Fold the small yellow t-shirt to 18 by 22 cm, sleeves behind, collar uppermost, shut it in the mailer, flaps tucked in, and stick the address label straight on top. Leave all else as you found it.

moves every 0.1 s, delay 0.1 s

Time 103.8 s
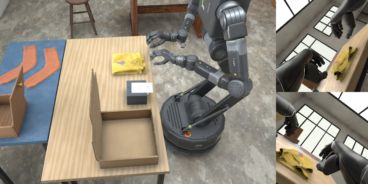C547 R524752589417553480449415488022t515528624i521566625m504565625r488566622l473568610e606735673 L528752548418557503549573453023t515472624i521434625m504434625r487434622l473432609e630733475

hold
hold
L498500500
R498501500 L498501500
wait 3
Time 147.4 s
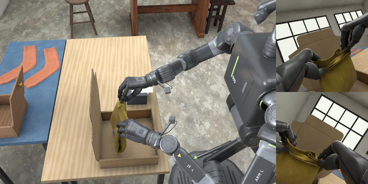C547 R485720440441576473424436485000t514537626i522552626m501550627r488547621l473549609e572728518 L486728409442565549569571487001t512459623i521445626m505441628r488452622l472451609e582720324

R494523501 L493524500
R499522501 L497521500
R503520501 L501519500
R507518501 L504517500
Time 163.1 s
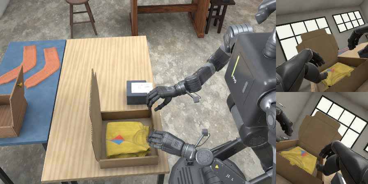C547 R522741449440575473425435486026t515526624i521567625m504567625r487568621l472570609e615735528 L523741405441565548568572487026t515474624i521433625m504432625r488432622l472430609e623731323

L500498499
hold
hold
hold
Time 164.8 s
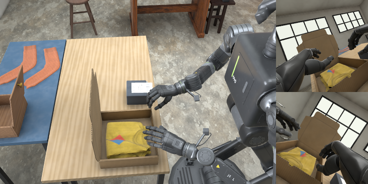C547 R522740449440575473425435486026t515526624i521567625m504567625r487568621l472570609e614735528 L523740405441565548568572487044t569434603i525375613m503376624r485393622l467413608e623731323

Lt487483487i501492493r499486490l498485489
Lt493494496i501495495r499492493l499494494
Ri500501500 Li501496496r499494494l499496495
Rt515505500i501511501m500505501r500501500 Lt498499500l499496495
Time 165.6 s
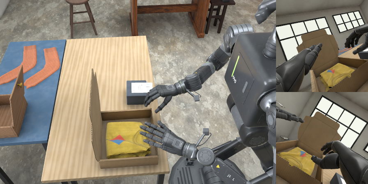C547 R522740449440576473425435486042t563557611i524616619m503613628r486595624l469580609e614735528 L523740405441565548568572487030t556396575i527356597m504347602r482355597l461379588e623731323

Rt488537471i501515488l493534479
Rt488516487i501507492m501510490 Lt499500500
Rt493504499i500503496m500507493r499508492l499507493 Lt497499500
Ri500503496m500505495r499506494 L499500500501500500500
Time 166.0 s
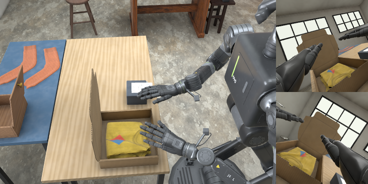C547 R522740449440575473425435486027t558603574i526640601m504650605r483639603l460621587e614735528 L523740405441565548568572487030t557397574i527356597m504347602r482355597l461379588e623731323

R498500500499501499500 L498500500502499499500t499499500
R497500499498502498500 L497500501502498497500t501500500
R496499498496503496500t501500500i501503496 L496499501503497496500
R495499498495504495500 L496499502504496495500t499500500
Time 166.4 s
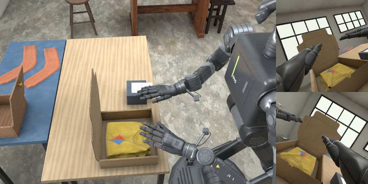C547 R521740448441576473424437488028t556604574i526640601m504653602r482645598l460623585e614736526 L523740405442565549570571490030t555396575i527356597m504347602r482355597l461379588e622731324

R495499497494505494500t499500500 L495499502506494493500t500500499
R494499497493506493500t497501500 L494499502507493492500t501500500
R493499496492507492500t496501500 L493499503508492491500t501500500
R492499496491508491500t499501500e492509482 L492499504509491490500
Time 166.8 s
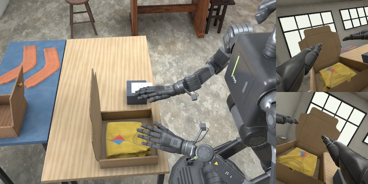C547 R519740447446578470418443500028t555604574i527640601m504653602r482645598l460623585e612739521 L521740406444566549577564502030t556396574i527356597m504347602r482355597l461379588e621734327

R491499495490509490500e491509479 L491499504510490488500
R491499495489510489500e492510476 L491499504510490488500t501501500
R491499495488510489500e492510474 L491499504510490488500
R491500496489510489500 L491499503510489488500t499500500e489510519
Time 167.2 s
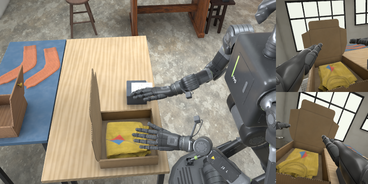C547 R516739445453581465412457519028t555604574i527640601m504653602r482645598l460623585e609743511 L518740408448568552585549521030t556396574i527356597m504347602r482355597l461379588e617738335

R491499496489510489500 L491499504511489487500t499500500
R491499495489510489500 L491499504511489487500
R491500495489510489500 L491499504510489487500
R491499495489510489500e485502480 L492499504510490488500
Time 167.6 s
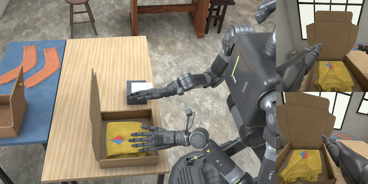C547 R513739443460581457410475537027t555604574i527640601m504653602r482645598l460623585e605746500 L514740409452569554587528541030t555396574i527356597m504347602r482355597l460379588e613742344

R491499495488510489500e480500489 L491499504511490488500
R491499496489510489500e478498493 L491499503511489487500
R491500496489510489500e478497493 L491499504510489487500
R492499495489510489500e479496494 L491498504510489488500e481501519
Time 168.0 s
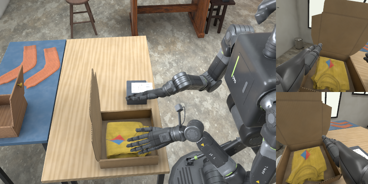C547 R510739441466579449415497552027t555604574i527640601m504653602r482645598l460623585e597745496 L511739411456569558582504556030t555396574i527356597m504347602r482355597l460379587e607745355

R492500495488510489500e479496495 L492499504510490488500e475497507
R492499495488509489500e480496495 L492499504511490487500e471494499
R491500495489509489500e481495495 L492499503511489487500e470492497
R491499495489510489500e481494496 L492499503510489488500e471490496
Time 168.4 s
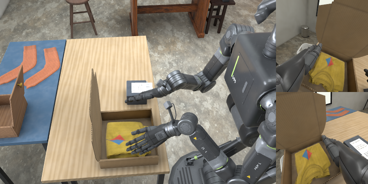C547 R507739438470575440424519562027t555604574i527640601m504653602r482645598l460623585e589743494 L508739413459567562572481567030t555396574i527356597m504347602r482355597l460379587e597743357

R492499495489510489500e482494497 L492499503510490488500e474491500
R493499496489509489500e483494497 L492499503510490487500e477492503
R493499496489509490500e485494499 L493499504510490488500e478492504
R494499496490509491500e486494500 L493499504509491489500l500498497e481492501
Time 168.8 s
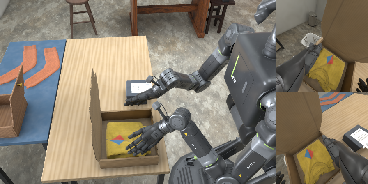C547 R503739436473569433438541567027t555604574i527640601m504653602r482645598l460623585e582741493 L505739414461564566555459572030t555396574i527356597m504347602r482355597l460378587e587740357

R494500496492508492500e486494502 L494499503508492490500e483492499
R495500496493506493500e487494504 L495498502507493492500e485492497
R496499497493505494500e490495504 L496499502506494493500e488493497
R497499498494504495500e492496502 L497499502505495494500e490495499
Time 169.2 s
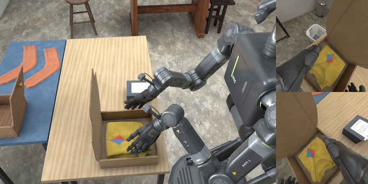C547 R501739434472564428451555567027t555604574i527640601m504653602r482645598l460623585e577739494 L502739416462562569541444573030t555396574i527356597m504347602r482355597l461379587e581736357

R498499499496504496500e494496502 L498499501504496495500e492496498
R499499499497503497500 L499499501503497497500
Re497498502 L499499500502499498500e497497498
Le498498498
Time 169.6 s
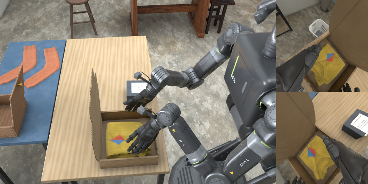C547 R500739434472561426457562566027t555604574i527640601m504653602r482645598l460623585e575738494 L501739416462560570533438571030t555396574i527356597m504347602r482355597l461379587e578735357

R501499500500500500500
hold
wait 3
R502499500 L503498500
hold
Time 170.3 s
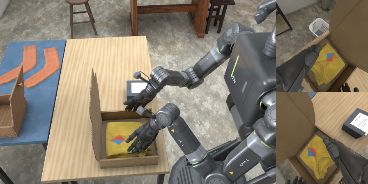C547 R500739433472561426457562566027t555604574i527640601m504653602r482645598l460623585e575737495 L501739416463560570533438571030t555396574i527356597m504347602r482355597l461379587e578735356

hold
R501498500
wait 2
R501500500500499500500 L501500500
R501501500500498500500e498498506 L503501500500502501500
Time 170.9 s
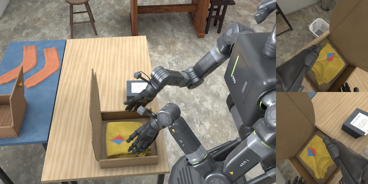C547 R500739433472561426457562566027t555604574i527640601m504653602r482645598l460623585e575737495 L502739416463560570533438571030t555396574i527356597m504347602r482355597l461378587e578735356

R501502500500497500500e497497509 L505502500500504501500
R501502500500497500500e498498508 L506502500499505500500
R501503500500497500500e500499505 L505503500499504500500
R501504499500497500500 L504504500500504500500
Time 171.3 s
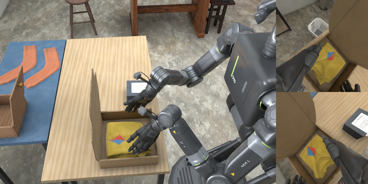C547 R501740433475561425455562565027t555604574i527640601m504653602r482645598l460623585e574737498 L503740416466561572537438570030t555396574i527356597m504347602r482355597l461378587e580735354

R501504499500497500500 L503505500500504500500
R501504500 L502505500500503500500
R501504500 L502505500
R501505500 L501505500
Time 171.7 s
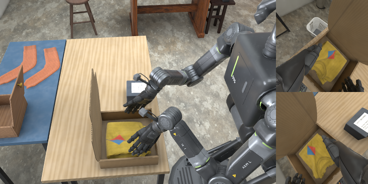C547 R501742433478561424453562563027t555604574i527640601m504653602r482645598l460623585e575737499 L504742416469561573540438568030t555396574i527356597m504347602r482355597l461378587e581736353

R500505500 L501505500
R500505500 L501505500
R500505500 L501505500
R501505500 L501505500
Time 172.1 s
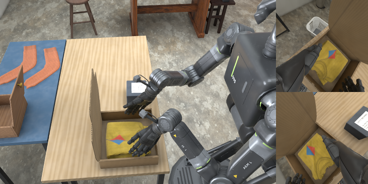C547 R501744433478561424453562563027t555604574i527640601m504653602r482645598l460623585e576737499 L505745416469561573540438568030t555396574i527356597m504347602r482355597l461378587e582736353

R501505500 L501505500
R501505500 L501505500
R500505500 L501505500
R500505500 L501505500
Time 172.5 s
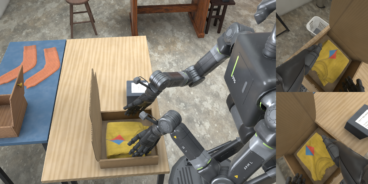C547 R501747433478561424453562563027t555604574i527640601m504653602r482645598l460623585e577738499 L505747416469561573540438568030t555396574i527356597m504347602r482355597l461378586e584737353

R500505500 L501505500
R500505500 L501506500
R500505500 L501506500
R500505500 L500505499
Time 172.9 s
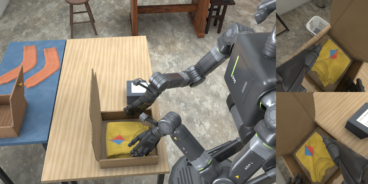C547 R500749433478561424453562563027t555604574i527640601m504653602r482645598l460623585e578738499 L505750417469561573540438568030t555396574i527356597m504347602r482355597l461378586e585737353

R500505500 L500505499
R500505500 L500505500
R500506500 L501505500
R500505500 L501504500
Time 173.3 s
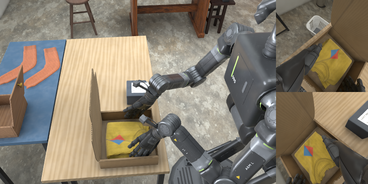C547 R500752433478561424453562563027t555604574i527640601m504653602r482645598l460623585e579739499 L505752416469561573540438568030t555396574i527356597m504347602r482355597l461378586e586738352

R499505500 L501505500
R499505499 L501505500
R500505499 L501505500e501500497
R500505500 L500505500l499499498
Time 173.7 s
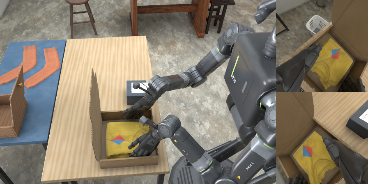C547 R500754433478561424453562563027t555604574i527640601m504653602r482645598l460623585e580739499 L505754417469561573540438568030t555396574i527356597m505347602r482355597l461377586e587738352

R499505500 L500505499m500499499
R499505500 L500505500
R500504500 L501504500
hold
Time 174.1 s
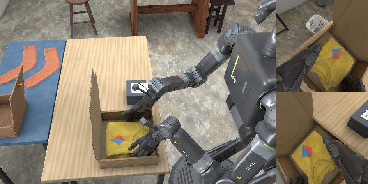C547 R499757433478561424453562563027t555604574i527640601m504653602r482645598l460623585e581740499 L505757417469561573540438568030t555396574i527356597m505346602r482355597l460378587e587738352

hold
hold
R501499499 L500499501
R501499498 L500499502
R501499497 L500499504
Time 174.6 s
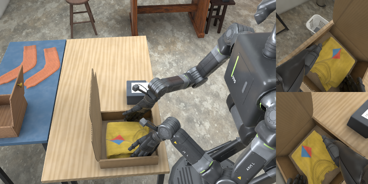C547 R499757433478561424453562563027t555604574i527640601m504653602r482645598l460623585e581740499 L505757417469561573540438568030t555396574i527356597m505346602r482355597l460378587e587739352

R500499497 L500499506
R500499496 L500499507
R501499496 L500499508
R501499496 L500499508
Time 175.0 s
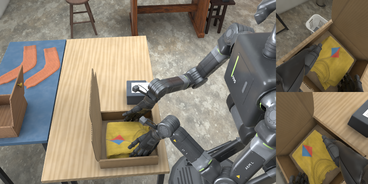C547 R499757431478561424453562563027t555604574i527640601m504653602r482645598l460623585e580740498 L505757420469561573540438568030t555396574i527356597m505346602r482355597l460378587e587739354

R501499496 L500498508
R501499496 L500499507
R501499496e497498501 L500499506
Re497498501 L500499505
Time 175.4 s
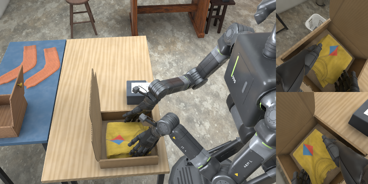C547 R500757429478561424453562563027t555604574i527640601m504653602r482645598l460623585e580740497 L504757422469561573540438568030t555396574i527356597m505346602r482355597l460378587e586739357

R500499499 L500499504
hold
hold
hold
R500499501 L500499498
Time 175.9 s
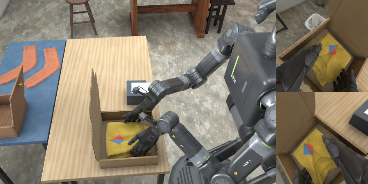C547 R500757429478561424453562563027t555604574i527640601m504653602r482645598l460623585e580739497 L504757424469561573540438568030t555396574i527356597m505346601r482355597l460378587e586739357

R500499503 L500499495
R499499505 L500499492
R498498505 L500499490
R496498505 L498498490
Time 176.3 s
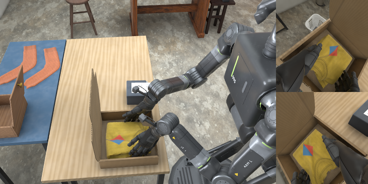C547 R499757431478561424453562563027t555604574i527640601m504653602r482645598l460623585e580739498 L504757421469561573540438568030t555396574i527356597m505346601r482355597l460378587e586739355

R494499504 L496499491
R490500503500499502500 L490499492500500502500
R486499502499499503500 L484499493500500503500e493496494
R482499501499500503500 L479499494500500504500
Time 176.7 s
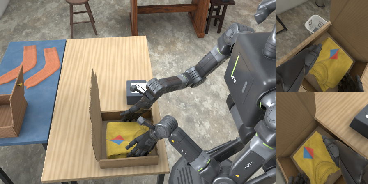C547 R495757432477560423451561562027t555604574i527640601m504653602r482645598l460623585e578739498 L500757417468560573542439568030t555396574i527356597m505346601r482355597l460378587e585738354

R480499500500500503500 L477499495500500504500
R481499499500500504500 L477499497500501504500
R482499498499500504500 L478499498500501504500
R483499498499500504500 L479500498500500504500
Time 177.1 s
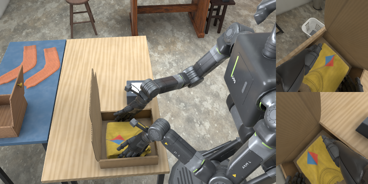C547 R487757432474558423448559562027t555604574i527640601m504653602r482645598l460623585e574737497 L490757416466558574545441567030t555396574i527356597m505346601r482355597l460378586e581736354

R483500498500500504500 L480499498500499504500l500499499
R485500499500500504500e491494501 L482500499500500503500
R487499499499500503500e490493505 L484499499500500503500l500499498
R490499500499500502500e491494506 L488499499l500498497
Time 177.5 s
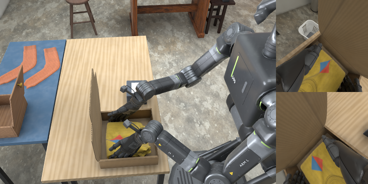C547 R480757431472556422445557561027t555604574i527640601m504653602r482645598l460623585e571735497 L482757415463556574548443567030t555396574i527356597m505346601r482355597l460377586e577734356

R493500499500500502500e493495504 L492500499500500502500l500499498
Re496497503 L496499500
hold
hold
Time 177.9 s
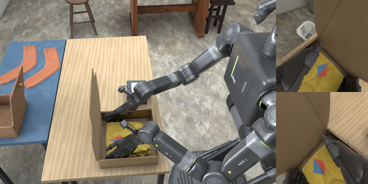C547 R478757431471556422444556561027t555604574i527640601m504653602r482645598l460623585e569734498 L479757415462556574549444567030t555396574i527356597m505346601r482355597l461378587e576734356

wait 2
R501499499 L501499501
R501499498 L501499502
R501499496 L501499505e497497499
R501498495500501500500 L501498506e495495498
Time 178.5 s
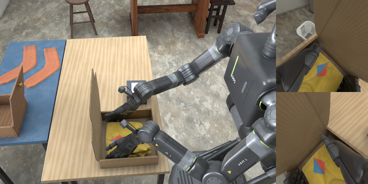C547 R478757430471556422444556561027t555604574i527640601m504653602r482645598l460623585e569734497 L479757417462556574549444567030t555396574i527356597m505346601r482355597l461378587e575733357

R501498493 L500498507500499500500e494495498
R502499493 L500499507e494496499
R502499493 L500499507e495498501
R502499494e496497501 L501499507
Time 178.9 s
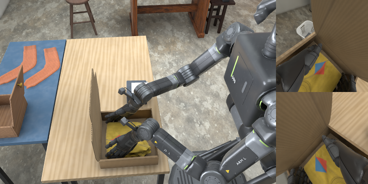C547 R478757428470556423445556562027t555604574i527640601m504653602r482645598l460623585e568734496 L479757419462556574548444567030t555396574i527356597m505346601r482355597l461378587e574732356

R501498494e494495504 L501499507
R501498495e494495504 L500499507501500500500
R501499495e497498501 L500499506
R501499497 L501498504
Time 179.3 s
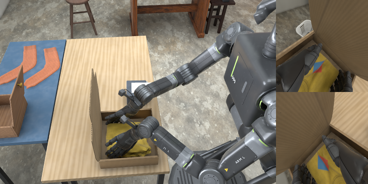C547 R478757425470556423445556562028t555604574i527640601m504653602r482645597l460623585e566732496 L479757422462555574548444567030t555396574i527356597m505346601r482355597l461378587e572732358

hold
R501499499 L501499501
hold
hold
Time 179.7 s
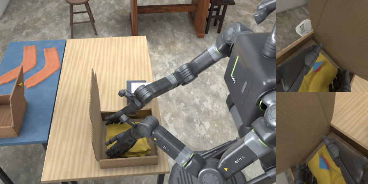C547 R478757425470556423445556562028t555604574i527640601m504653602r482645597l460623585e566732496 L479757423462555574548444567030t555396574i527356597m505346601r482355597l460378587e572732358

R501499500
L501499499
R502499502 L501499498
R501499504 L502499496
R501499505 L502498495
R501499506 L502498493
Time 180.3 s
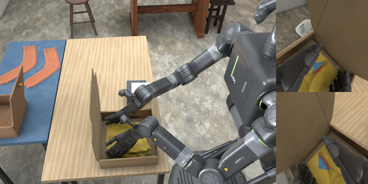C547 R478757426470556423445556562028t555604574i527640601m504653602r482645597l460623585e566732497 L479757422462555574548444567030t555396574i527356597m505346601r482355597l460378586e573732357

R501499506 L502499493
R501498507500500501500 L502499492499500500500
R501498507 L502499493
R501499507 L502498493
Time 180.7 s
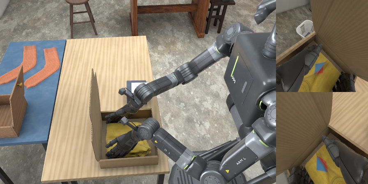C547 R478757429470556423444556562028t555604574i527640601m504653602r482645597l460623585e567732499 L480757419462556574548444567030t555396574i527356597m505346601r482355597l460378586e574732355

R501499506 L502499494l500499499
R501499505 L502499494l499498498
R501499504 L501499495
L501498497l499498498
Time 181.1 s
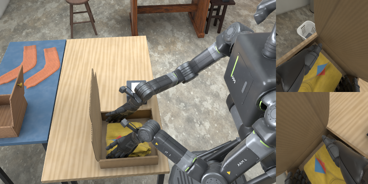C547 R478757431470556422444556562028t555604574i527640601m504653602r482645597l460623585e568732500 L480757416462556574548444567030t555396574i527356597m505346601r482355597l460377585e575732354

R501499501
hold
Ll500501500
Ll501501501
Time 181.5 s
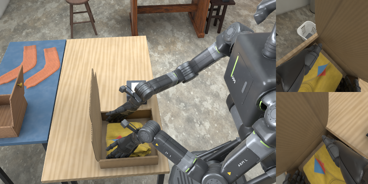C547 R478757431470556422444556562028t555604574i527640601m504653602r482645597l460623585e568732501 L480757416462556574548444567030t555396574i527356597m505346601r482355597l459376584e575732354

hold
R503499500 L504499500500500499500
R505498501500500499500 L507499500500500498500
R509498501500500498500 L511498500500500496500
